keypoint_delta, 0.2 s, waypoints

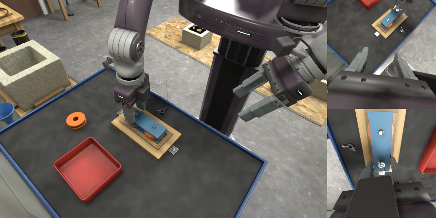R -75 466 393, 0 100 1, -49 1 -87, 46. L 189 338 316, -62 79 4, 7 1 100, 65. Base. Camera 532, 1 75 66, 100 -2 0

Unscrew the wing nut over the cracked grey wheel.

R499500500525500477478500522 L500500500 B500500500
